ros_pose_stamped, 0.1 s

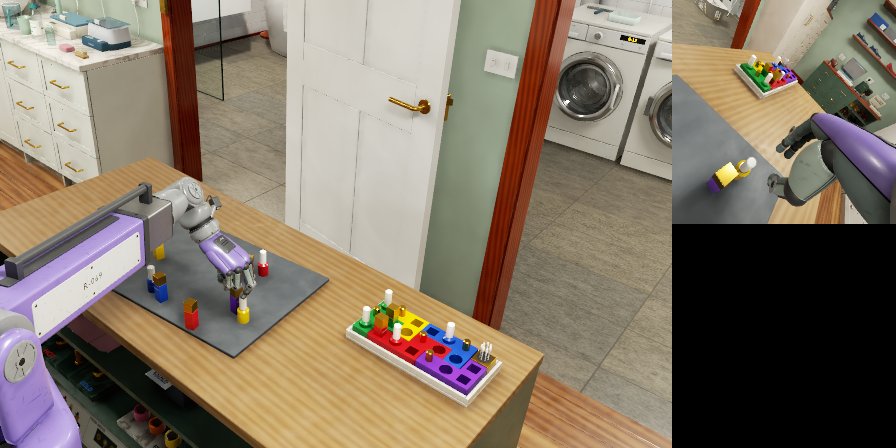R 575 205 123, 1 0 -100, 43 -90 0, 30, tips 15 25 122, 24 70 123, 7 70 123, -9 31 79, -18 32 70. Base. Camera 9 -794 982, 55 66 -52, 78 -62 5
pose: {position: {x: 0.5747, y: 0.2051, z: 0.1233}, orientation: {x: -0.976, y: -0.219, z: -0.003, w: 0.000}}
gripper: {position: 0.0304}
thumb: {thumb_x: 0.0147, thumb_y: 0.0247, thumb_z: 0.1222}
index: {index_x: 0.0235, index_y: 0.0698, index_z: 0.1227}
middle: {middle_x: 0.0065, middle_y: 0.0704, middle_z: 0.1232}
ring: {ring_x: -0.0090, ring_y: 0.0312, ring_z: 0.0786}
little: {little_x: -0.0181, little_y: 0.0320, little_z: 0.0702}
base: {forward: 0.0000, left: 0.0000, turn_left: 0.000}

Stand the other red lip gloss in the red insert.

pose: {position: {x: 0.5310, y: 0.2381, z: 0.1225}, orientation: {x: -0.973, y: -0.231, z: 0.001, w: -0.001}}
gripper: {position: 0.0308}
thumb: {thumb_x: 0.0148, thumb_y: 0.0245, thumb_z: 0.1222}
index: {index_x: 0.0236, index_y: 0.0697, index_z: 0.1227}
middle: {middle_x: 0.0065, middle_y: 0.0705, middle_z: 0.1232}
ring: {ring_x: -0.0092, ring_y: 0.0311, ring_z: 0.0782}
little: {little_x: -0.0174, little_y: 0.0323, little_z: 0.0705}
base: {forward: 0.0000, left: -0.0001, turn_left: 0.000}
